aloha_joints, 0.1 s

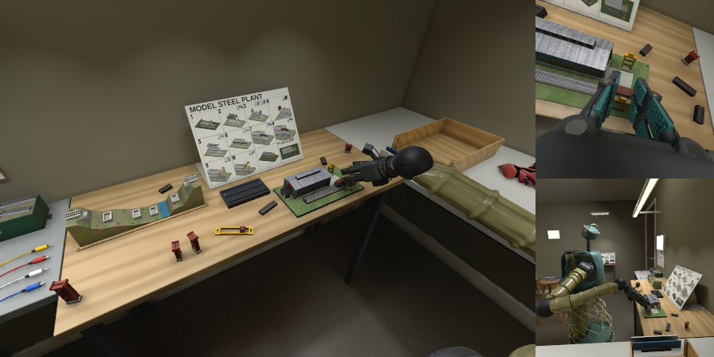R joints 148 108 38 125 65 55 20, 641 -549 78, 76 9 -65, 12 -99 0, 25. Torso joints 532. Base. Head -22 38. Camera 130 -33 573, 73 -30 -61, -38 -93 0
[2.590, 1.882, 0.667, 2.180, 1.134, 0.968, 0.343, 0.22, 0.532, 0.000, 0.000, 0.000, -0.385, 0.657]

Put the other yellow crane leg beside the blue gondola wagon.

[2.588, 1.883, 0.664, 2.182, 1.130, 0.965, 0.345, 0.13, 0.532, 0.000, 0.000, 0.000, -0.384, 0.657]
